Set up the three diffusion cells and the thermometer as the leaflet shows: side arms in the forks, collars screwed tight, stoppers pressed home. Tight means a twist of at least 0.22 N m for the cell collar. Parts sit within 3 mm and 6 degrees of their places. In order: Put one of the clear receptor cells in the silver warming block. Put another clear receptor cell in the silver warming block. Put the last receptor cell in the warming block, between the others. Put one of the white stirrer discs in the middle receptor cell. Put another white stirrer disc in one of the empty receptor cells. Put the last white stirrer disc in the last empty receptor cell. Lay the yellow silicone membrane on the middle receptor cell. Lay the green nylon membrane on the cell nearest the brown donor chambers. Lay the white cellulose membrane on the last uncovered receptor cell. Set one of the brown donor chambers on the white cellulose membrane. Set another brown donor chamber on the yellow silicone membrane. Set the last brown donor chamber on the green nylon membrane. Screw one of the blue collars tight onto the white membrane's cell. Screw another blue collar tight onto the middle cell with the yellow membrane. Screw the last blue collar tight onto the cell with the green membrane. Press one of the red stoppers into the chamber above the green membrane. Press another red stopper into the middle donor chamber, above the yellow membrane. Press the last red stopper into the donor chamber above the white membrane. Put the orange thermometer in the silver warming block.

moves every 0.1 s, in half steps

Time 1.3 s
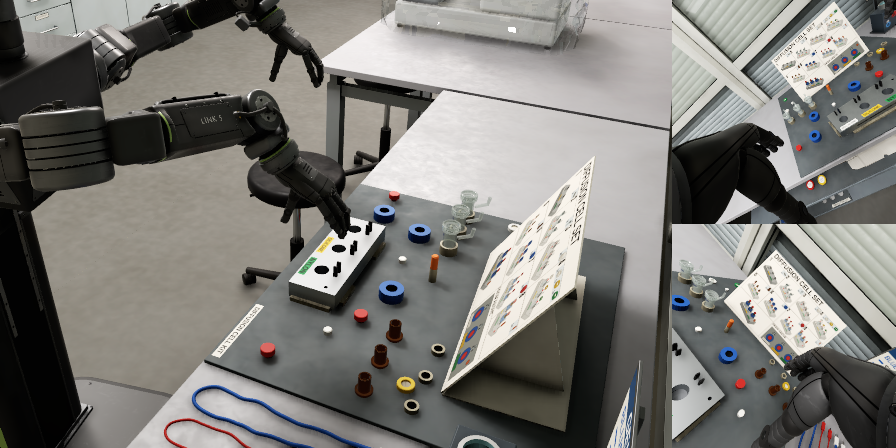C533 R494645477500600500597500476080t513490603i518589604m503590605r489590602l476588586e422588425 L480627591500600500403500524081t513510603i518411604m503410605r489410602l476412586e403614638

R496498499 L496498499
hold
Li501500500r500509501l500502501
Lm501500500r500536496l502520506
Li502500500m502500500r502554473l505545497
Lr502545457l506552474
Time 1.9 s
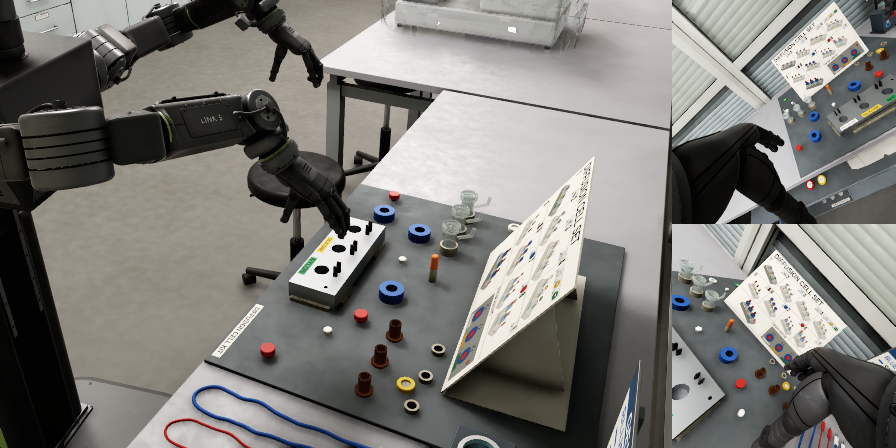C533 R494645477500600500597500476080t513490603i518589604m503590605r489590602l476588586e422588425 L480627591500600500403500524081t513510603i519411604m504410605r489445597l478433591e403614638

Lr502522461l504534460
hold
Ll500500487
Lr500500498l501500498
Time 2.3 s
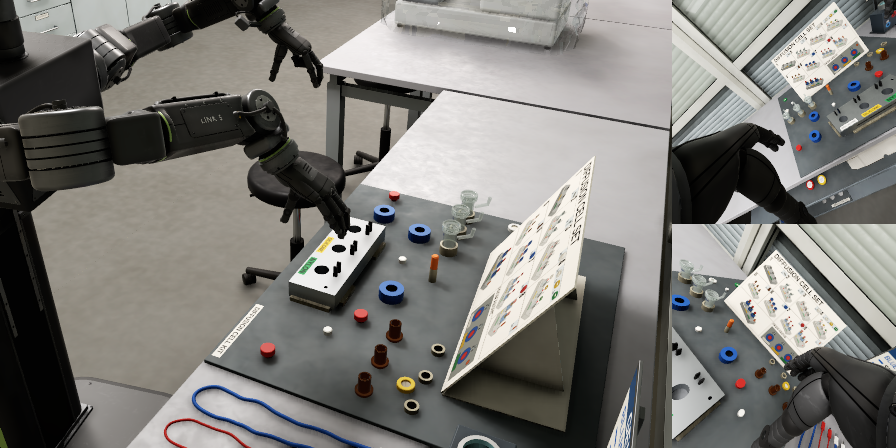C533 R494645477500600500597500476080t513490603i518589604m503590605r489590602l476588586e422588425 L480627591500600500403500524081t513511603i520411604m505410605r491467559l482467552e403614638

Lr500500498l500500498 B501502498
B502508494
B504515487
R501500503 Lr500499499 B507523481
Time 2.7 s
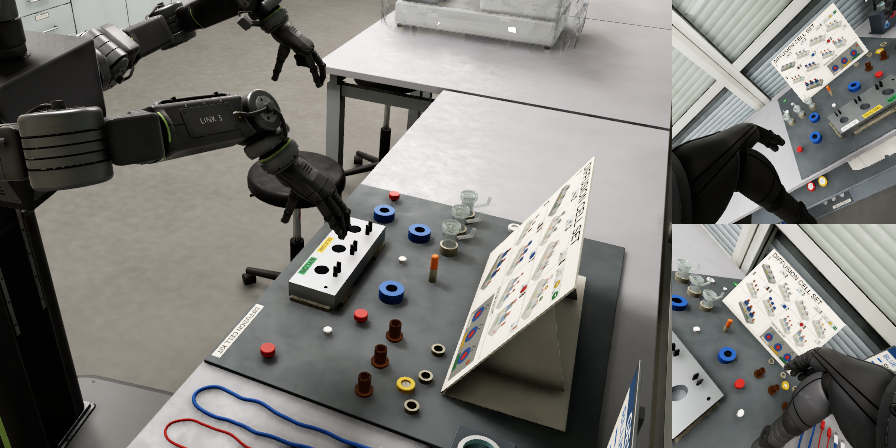C533 R494645476500600500597500475080t513490603i518589604m503590605r489590602l476588586e422588426 L483627591500600500403500525081t513511603i520411604m505410605r491467557l482467551e406614640

B510531474
B512539469
Lr500500499 B514545463
B515550458
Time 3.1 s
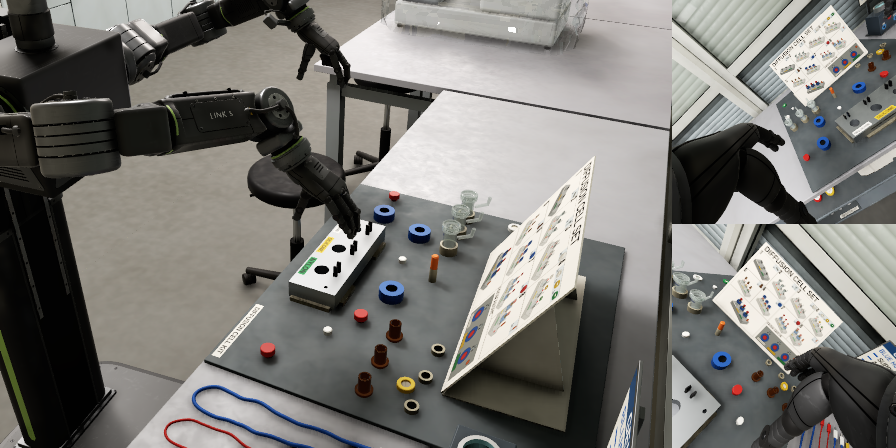C533 R499645478500600500594500467080t513490603i518589604m503590605r489590602l476588586e422588434 L497627593500600500406500533081t513511603i520411604m505410605r491466556l482467551e425614648

B517555454
B519559451
B521562449
B521564447
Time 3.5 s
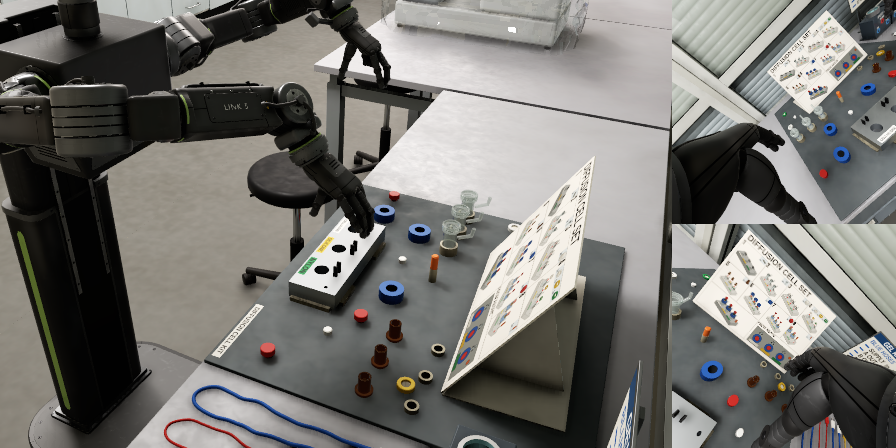C533 R506645480500600500589500454080t513490603i518589604m503590605r489590602l476588586e424588447 L520627594500600500411500546081t513511603i520411604m505410605r492467555l482467550e456614658

B521565446
B521565445
B521565446
B521563448
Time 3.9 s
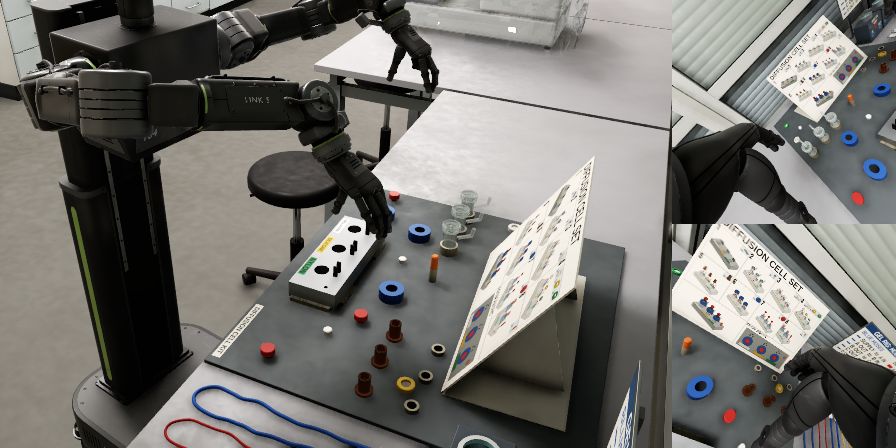C533 R514645480500600500580500441080t513490603i518589604m503590605r489590602l476588586e427588460 L545627591500600500420500559081t513511603i520411604m505410605r492467555l482467550e493614664

B520560450
B518556453
B516551457
B514546462
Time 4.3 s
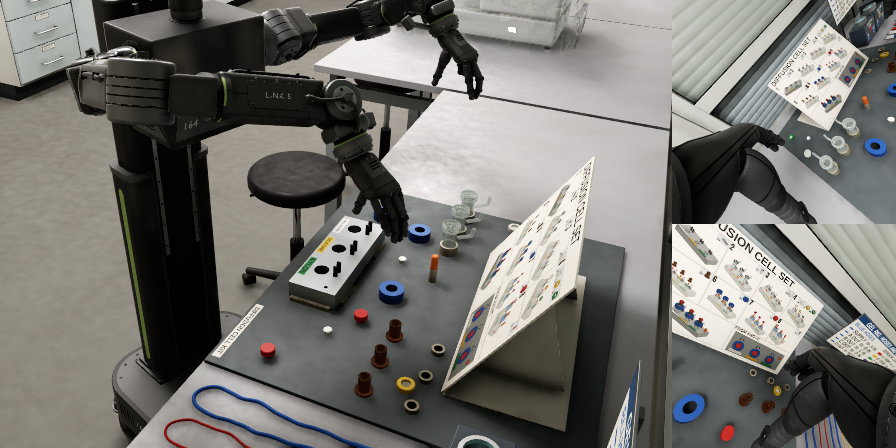C533 R521645479500600500572500430080t513490603i518589604m503590605r489590602l476588586e432588471 L568627585499600500428500570081t513511603i520411604m505410605r492467555l482467550e525614664

B512540467
B510533473
B508525479
B505517485
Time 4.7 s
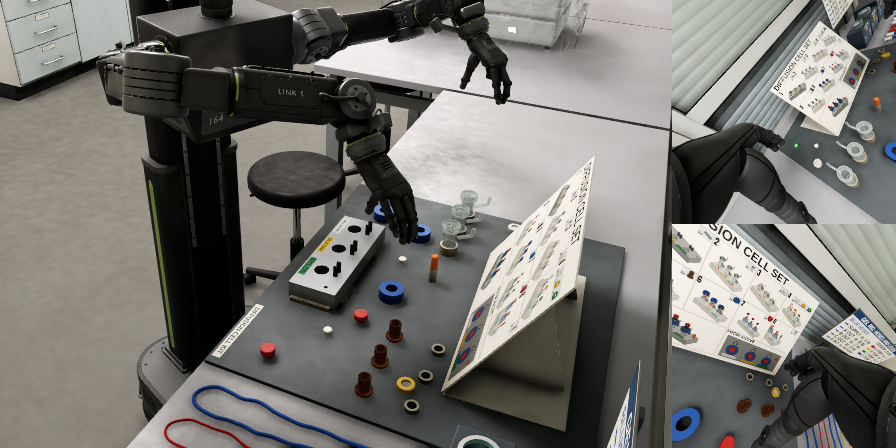C533 R525645479500600500566500425080t513490603i518589604m503590605r489590602l476588586e436588477 L580627580499600500434500575081t513511603i520411604m505410605r492467555l482467550e544614663

B503510492
hold
hold
hold
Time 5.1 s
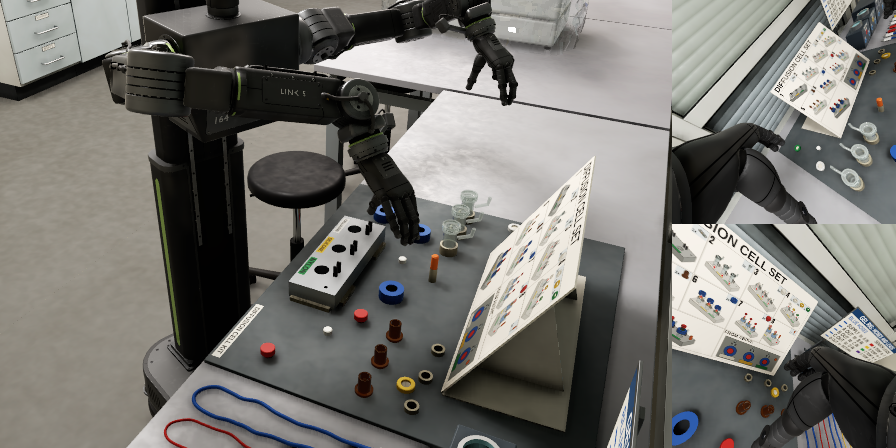C533 R526645478500600500565500424080t513490603i518589604m503590605r489590602l476588586e437588478 L582627578500600500435500576081t513511603i520411604m505410605r492467555l482467550e547614662

hold
L500500500
hold
hold
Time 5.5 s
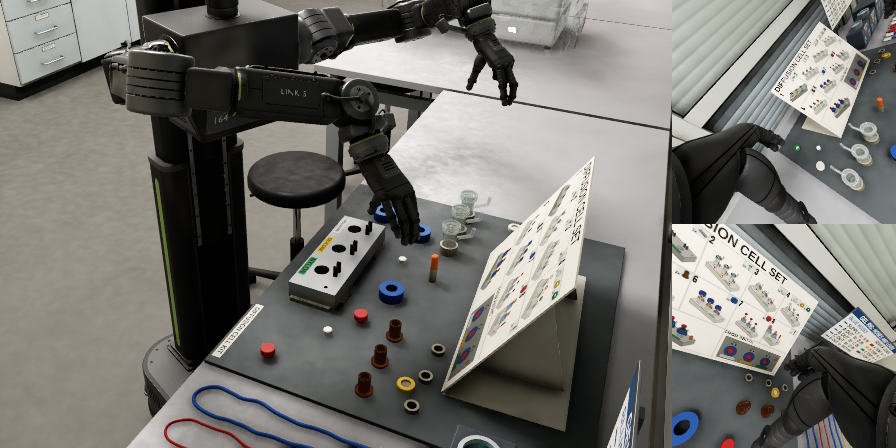C533 R526645478500600500565500424080t513490603i518589604m503590605r489590602l476588586e437588479 L582627578500600500435500576081t513511603i520411604m505410605r492467555l482467550e547614662

hold
R470500496
R441502492
R405504487500496500500
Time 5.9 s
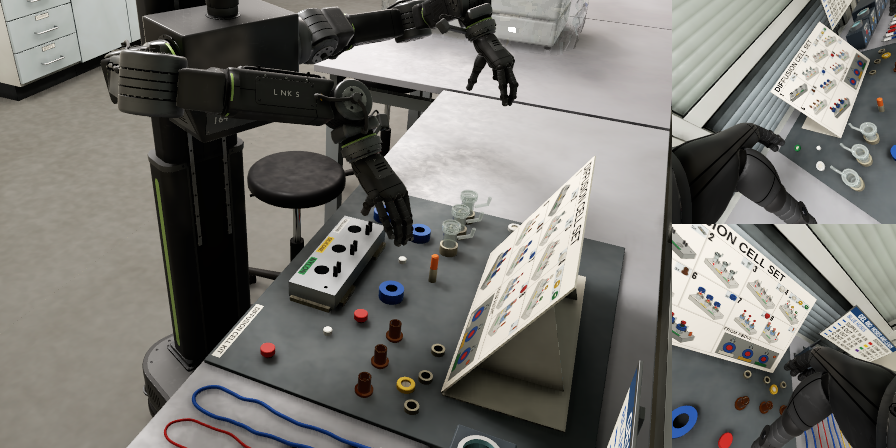C533 R522645478500600500565500424080t513490603i518589604m503590605r489590602l476588586e434588478 L582627578500600500435500576081t513511603i520411604m505410605r492467555l482467550e547614662

R378504484500494500500
R360506482500490500500e364500470
R352506481500490500500
R349508482502488501500
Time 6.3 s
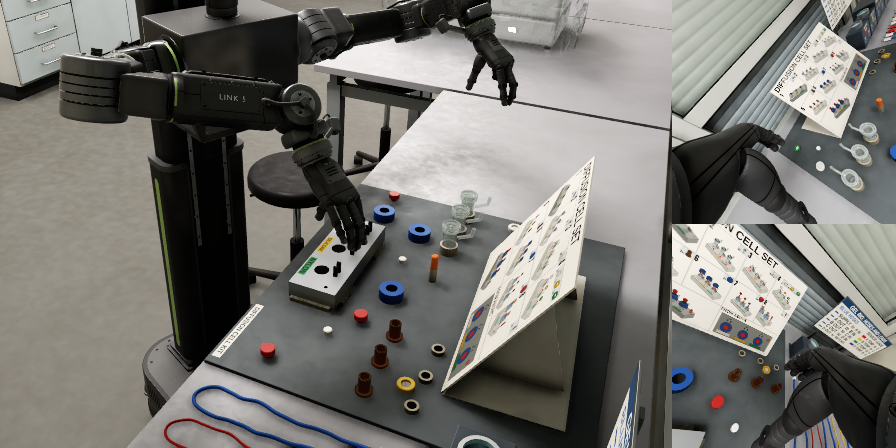C533 R502646475501600499568499427080t513490603i518589604m503590605r489590602l476588586e415588473 L582627578500600500435500576081t513511603i520411604m505410605r492467555l482467550e547614662

R349510482502488501500
R349510482501486503500
R349510482501486503500e333538521
R349510482501486503500e332548536
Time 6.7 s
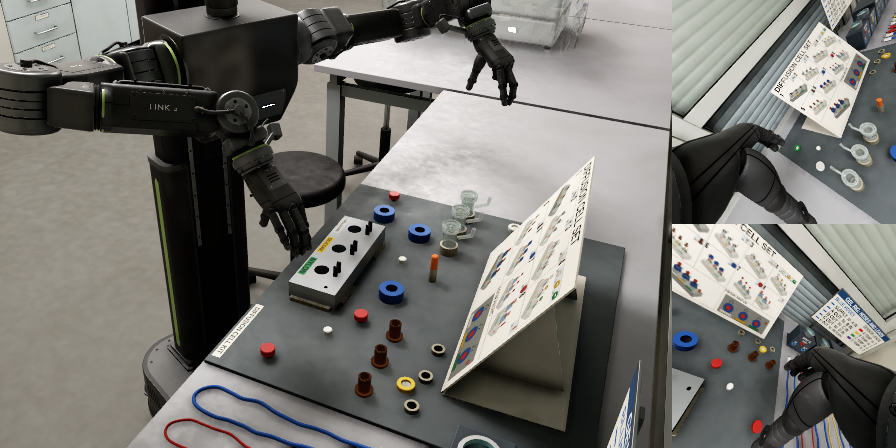C533 R479647472500600500573499432080t513490603i518589604m503590605r489590602l476588586e391592473 L582627578500600500435500576081t513511603i520411604m505410605r492467555l482467550e547614662

R349510482500486500500e334554553
R349514482500486500500
R349514482500486500500
R349516482502486501500
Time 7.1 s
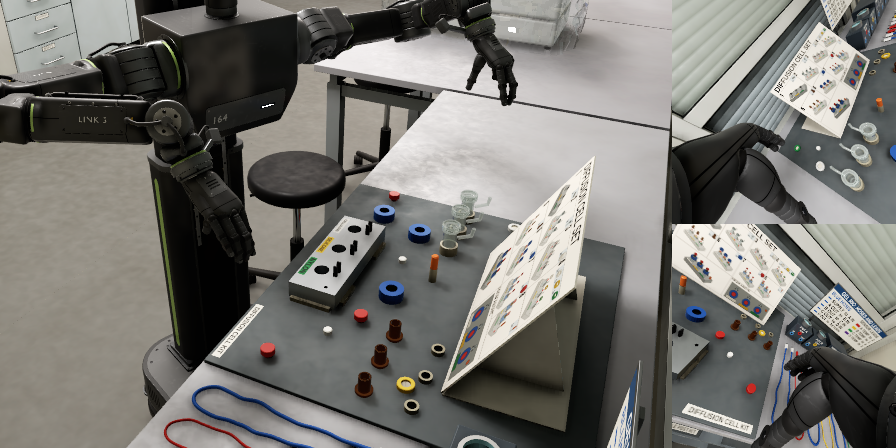C533 R457649469501600499578499437080t513490603i518589604m503590605r489590602l476588586e365602482 L582627578500600500435500576081t513511603i520411604m505410605r492467555l482467550e547614662

R350516480502488501500
R352518481501488503500
R356522482499490502500
R374526485499492502500e428576612
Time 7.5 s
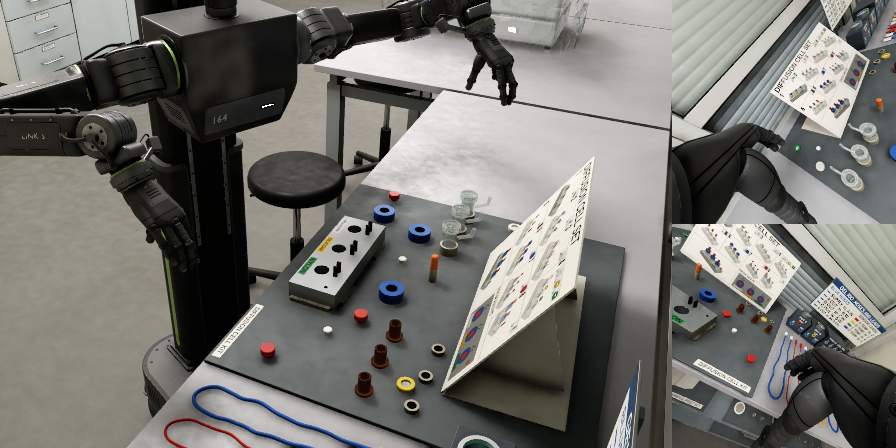C533 R435652466501600500581499442080t513490603i518589604m503590605r489590602l476588586e346616499 L582627578500600500435500576081t513511603i520411604m505410605r492467555l482467550e547614662

R396528488e447560596
R431522492e469540563
hold
hold
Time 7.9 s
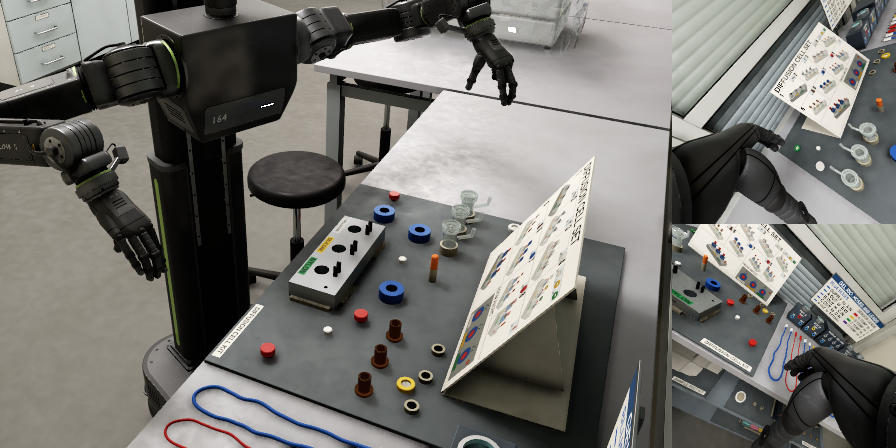C533 R424656465501600500582499443080t513490603i518589604m503590605r489590602l476588586e340624511 L582627578500600500435500576081t513511603i520411604m505410605r492467555l482467550e547614662

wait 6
R497498501
hold
hold
L482514496500506500500
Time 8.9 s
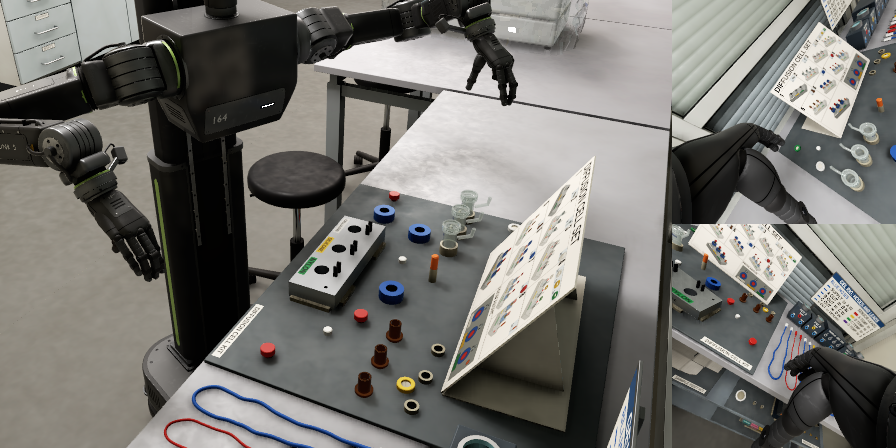C533 R424656464500600500582500443080t513490603i518589604m503590605r489590602l476588586e339624512 L582627578500600500435500576081t513511603i520411604m505410605r492467555l482467550e547614662

L466532488500514500500
L449552482500524500500
L440564477500534500500
L437572475500542500500
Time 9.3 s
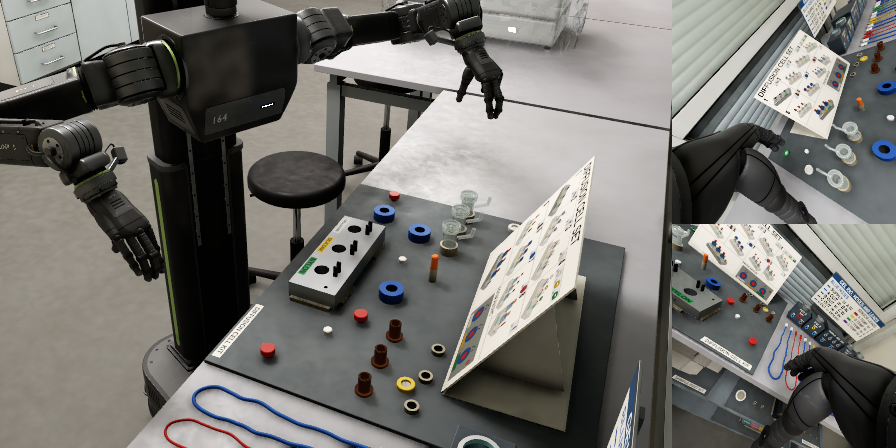C533 R424656464500600500582500443080t513490603i518589604m503590605r489590602l476588586e339624512 L575634575500600500446500584081t513511603i520411604m505410605r492467555l482467550e546616663

L437576475500544500500
L444574480498538499500
L455568484497530501500
L471548492
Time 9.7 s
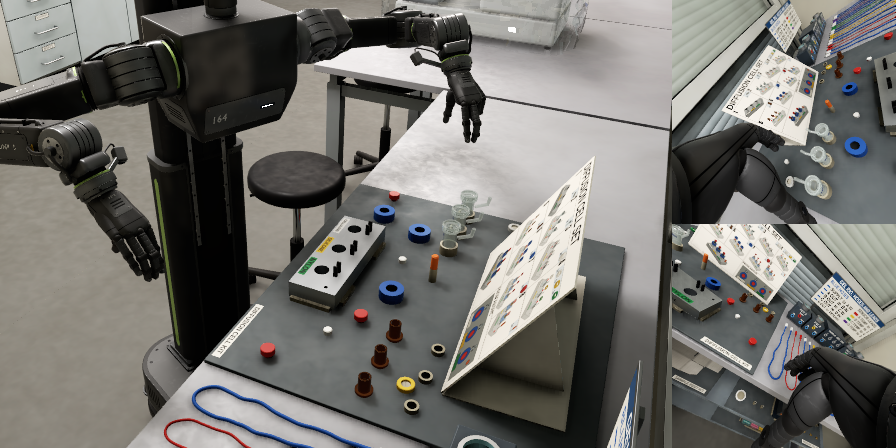C533 R424656464500600500582500443080t513490603i518589604m503590605r489590602l476588586e339624512 L567646572500600500463500593081t513511603i520411604m505410605r492467555l482467550e545619665

hold
L494510500500504500500
hold
L497500501
hold
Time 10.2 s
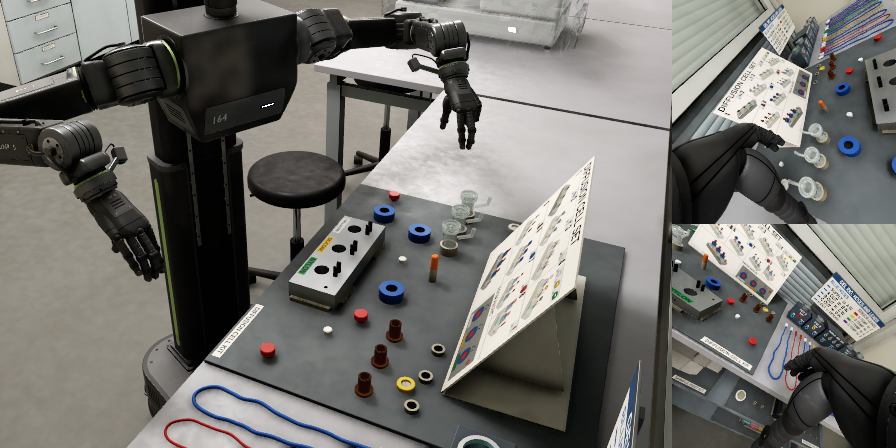C533 R424656464500600500582500443080t513490603i518589604m503590605r489590602l476588586e339624512 L566648572500600500465500594081t513511603i520411604m505410605r492467555l482467550e544620665

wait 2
L497502501499502502500
L498506499499504504500
L499512497498506506500e501508498
L497516497499510508500e502516494
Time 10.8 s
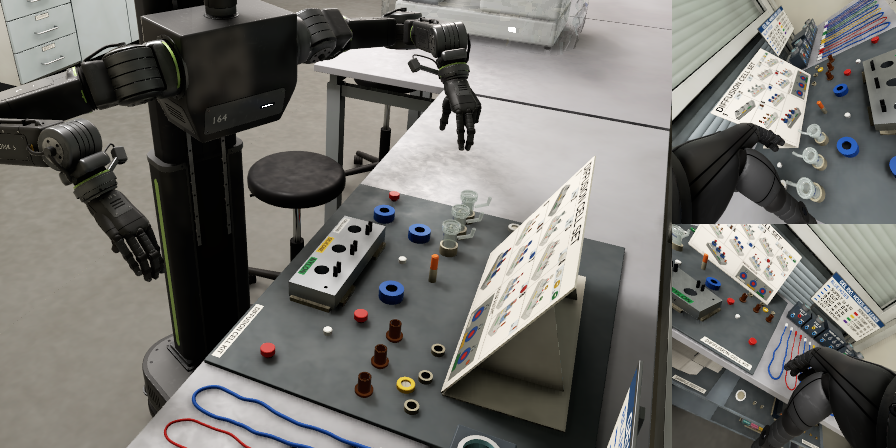C533 R424656464500600500582500443080t513490603i518589604m503590605r489590602l476588586e339624512 L565649571499600500467500594081t513511603i520411604m505410605r492467555l482467550e544621665

L496522494499512510500e503524492
L493526489495516513500e504526489
L491530484495520515500e505534485
L487532476492524516500e507538479
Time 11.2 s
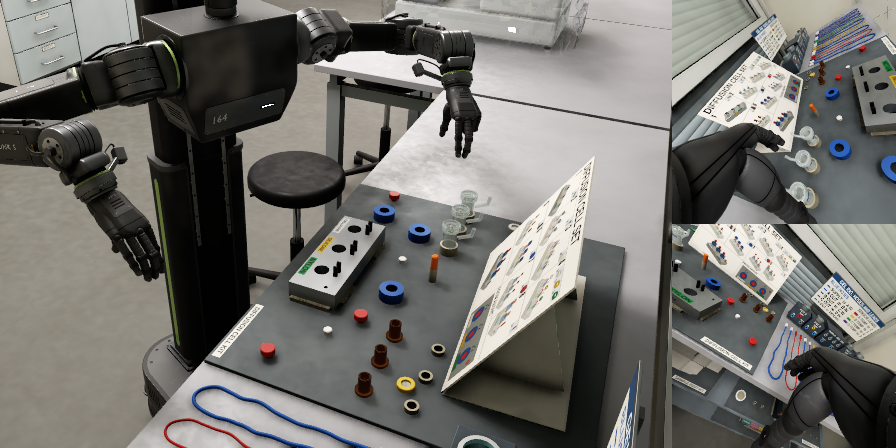C533 R424656464500600500582500443080t513490603i518589604m503590605r489590602l476588586e339624512 L565653570492600499474499597081t513511603i520411604m505410605r492467555l482467550e545624664

L483536471492528516500e512540472
L477536462489532517500e515542465
L474536455488536517500e519540458
L469534444486540516500
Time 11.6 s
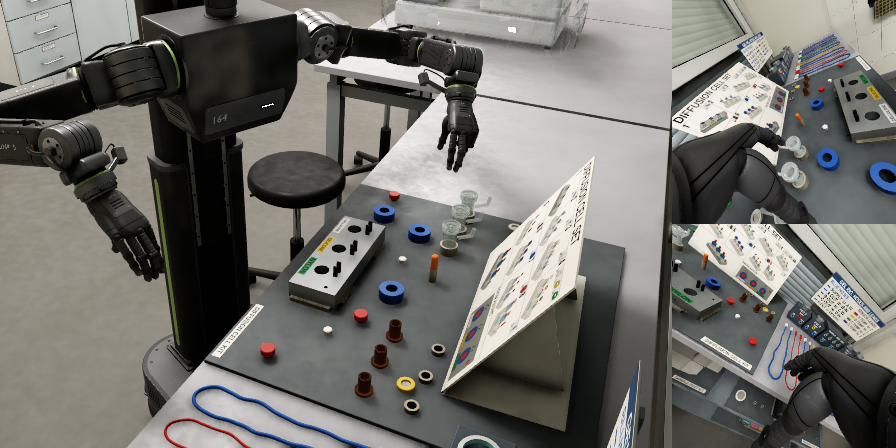C533 R424656464500600500582500443080t513490603i518589604m503590605r489590602l476588586e339624512 L562658565483598496489502599081t513511603i520411604m505410605r492467555l482467550e547630659

L463532436485544514500e527534442
L461528431485546514500e532526435
L458524428484550509500e536514430
L459520426485550507500e538504424
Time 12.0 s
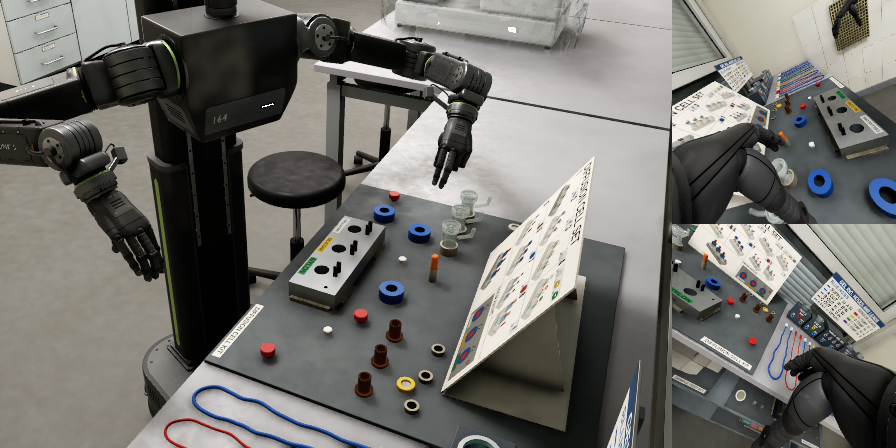C533 R424656464500600500582500443080t513490603i518589604m503590605r489590602l476588586e339624512 L556663554475597494513509599081t513511603i520411604m505410605r492467555l482467550e551635650

L459518426486552503500e539494421
L462514429487550500500e539482421
L468510435489550494500e539470421
L478508443491546490500e537456426
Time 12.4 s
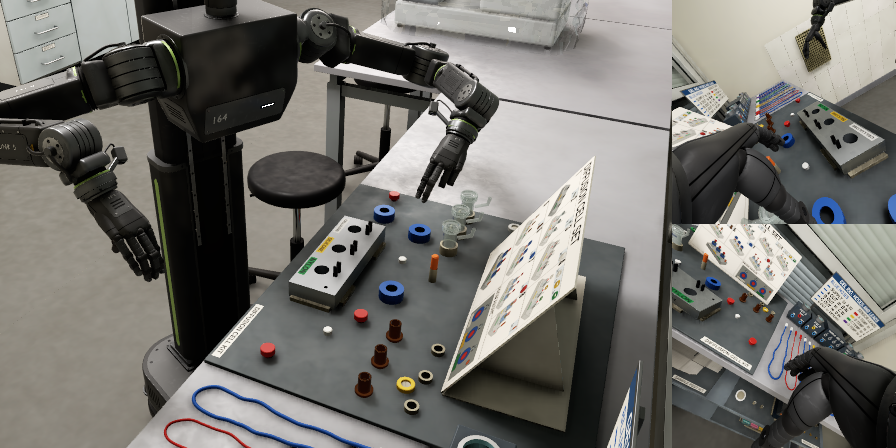C533 R424656464500600500582500443080t513490603i518589604m503590605r489590602l476588586e339624512 L550666543472596495539516591081t513511603i520411604m505410605r492467555l482467550e557633637

L488504451492542487500e534448429
L500502460495538485500e529440436
L509500469496534482500e525434443
L521498478499530480500e520432450
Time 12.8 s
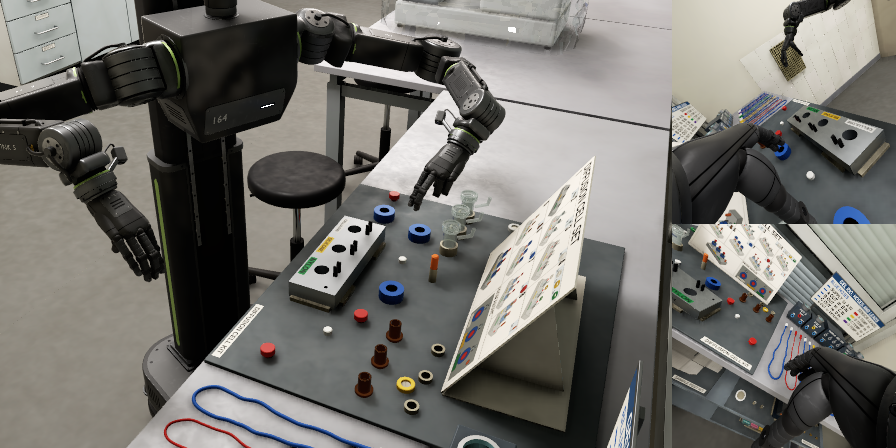C533 R424656464500600500582500443080t513490603i518589604m503590605r489590602l476588586e339624512 L549666536478598498558515580081t513511603i520411604m505410605r492467555l482467550e562625627

L531494485499526478500e516430455
L537492492499520478500e512430466
L544488497499516478500e509432469
L544486501501512479500e506440477
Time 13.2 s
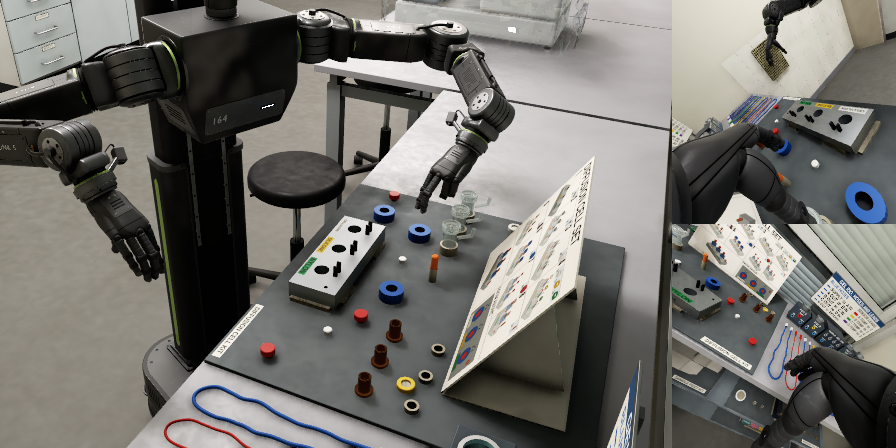C533 R424656464500600500582500443080t513490603i518589604m503590605r489590602l476588586e339625512 L554666534488599499569509572081t513511603i520411604m505410605r492467555l482467550e564615621

Re501490498 L543486505500510481500e502444482
L538486507502508484500e500454487
L531488507500506487500e500462489
L523490506501504490500e499472491
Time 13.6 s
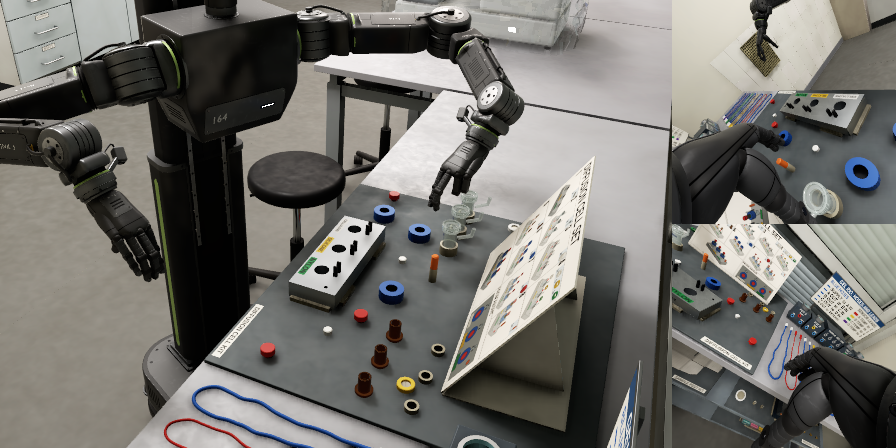C533 R424656464500600500582500443080t513490603i518589604m503590605r489590602l476588586e339624512 L561664534497600500573502568081t513511603i520411604m505410605r492467555l482467550e564607619

L515494505
hold
hold
hold
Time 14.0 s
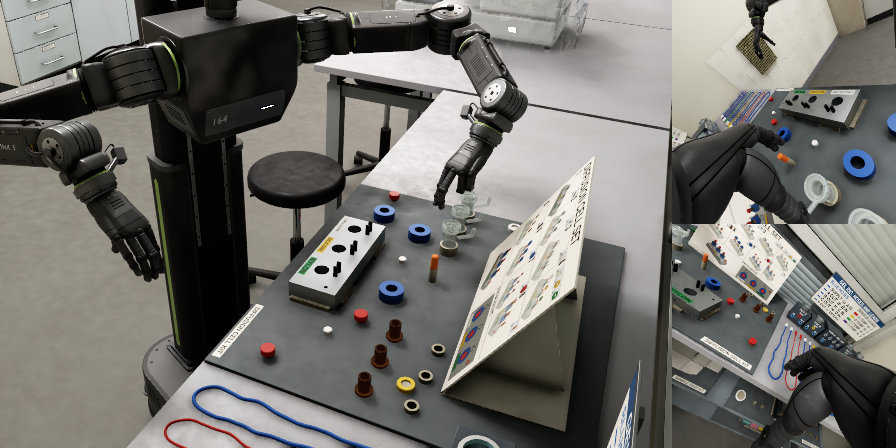C533 R424656464500600500582500443080t513490603i518589604m503590605r489590602l476588586e339624512 L563663535500600500574500568081t513511603i520411604m505410605r492467555l482467550e564605619

L499498502
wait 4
L499498502
L499498504
hold
hold
L499498502
hold
hold
L508502524500488500500t500495501i500508501m500505500
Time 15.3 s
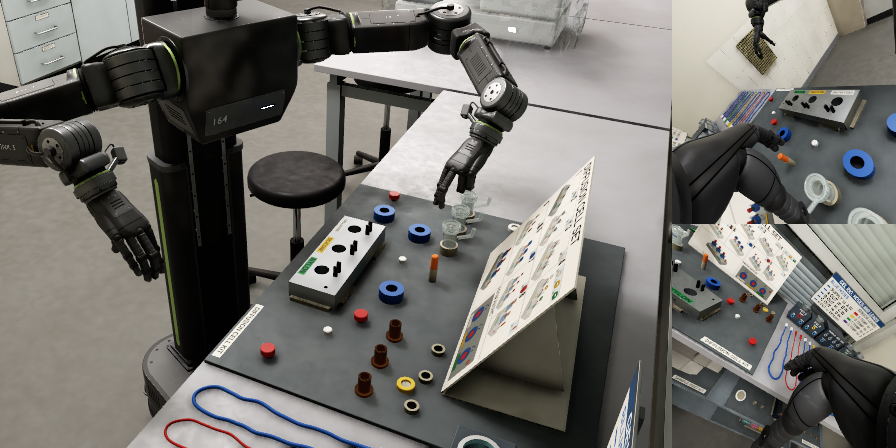C533 R424656464500600500582500443080t513490603i518589604m503590605r489590602l476588586e339624512 L563663535500600500573500568081t513511603i520411604m505411605r492467555l482467550e564605619

L519504547500474500500t500490501m500511500
L531508573498452499500m500511500
L537510587498434499500t500494500i500505500m500505500
L538512590500420500500t500496500i500503500m500502500
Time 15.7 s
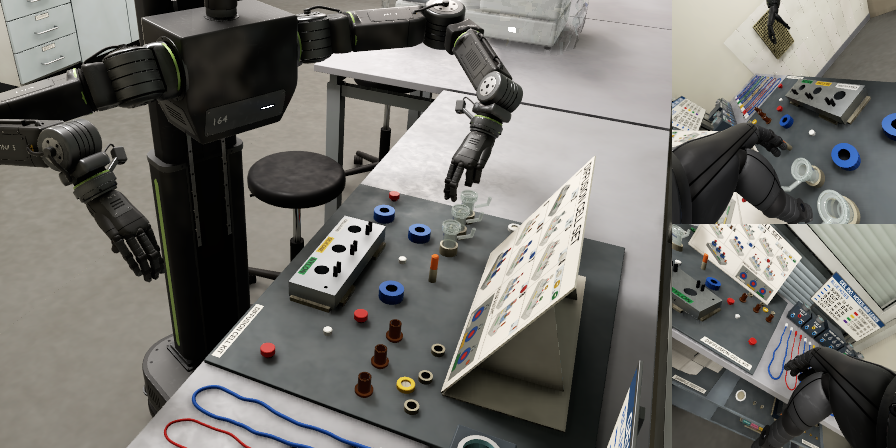C533 R424656464500600500582500443080t513490603i518589604m503590605r489590602l476588586e339624512 L568664545500600500555500584067t513500604i520421605m505421605r492467555l482467550e563606630

L538512590500414500500t500483501i500510501m500508500r500499498l500500498
L537514587499412502500t500495500i500502500m500502500r500499500l501500500
L537518587497414501500t500502500
L535524585498426499500i500497499r500500501
